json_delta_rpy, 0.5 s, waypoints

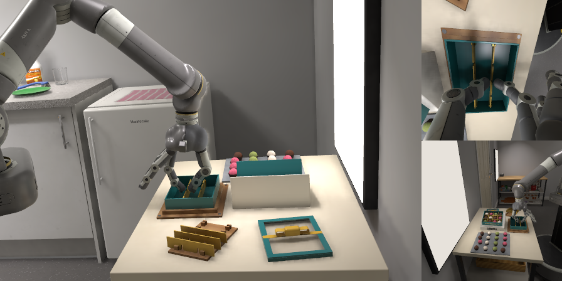R 542 20 52, -8 5 -100, -86 49 10, 7, tips 0 -16 176, 30 114 165, 0 14 179, -30 114 165. Base. Camera 167 -1112 515, 36 89 -28, 91 -40 -9

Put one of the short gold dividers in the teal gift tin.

{"arm": {"position": {"x": -13.2, "y": -60.7, "z": 33.8}, "rotation": {"roll": -0.6, "pitch": -0.1, "yaw": 16.5}, "thumb": {"thumb_x": 0.0, "thumb_y": -0.2, "thumb_z": 0.0}, "index": {"index_x": 0.0, "index_y": 10.9, "index_z": -7.9}, "middle": {"middle_x": 0.0, "middle_y": 0.2, "middle_z": 0.0}, "ring": {"ring_x": 0.0, "ring_y": 11.0, "ring_z": -7.9}}, "base": {"forward": 0.1, "left": 0.0, "turn_left": 0.0}}
